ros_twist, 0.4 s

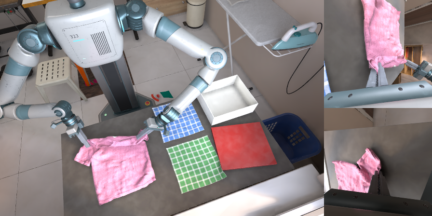R 417 -213 27, 45 12 -88, -89 2 -45, 3. L 464 84 32, 0 -77 -64, 9 -64 76, 3. Base. Camera 948 153 1048, -53 9 -85, 28 96 -7

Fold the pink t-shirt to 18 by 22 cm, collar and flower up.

right_twist: {linear: {x: -0.002, y: 0.001, z: 0.000}, angular: {x: 0.01, y: 0.00, z: 0.00}}
right_gripper: {position: 0.000}
left_twist: {linear: {x: -0.006, y: 0.002, z: 0.001}, angular: {x: 0.01, y: 0.00, z: -0.02}}
left_gripper: {position: 0.000}
cmd_vel: {linear: {x: 0.000, y: 0.000}, angular: {z: 0.000}}
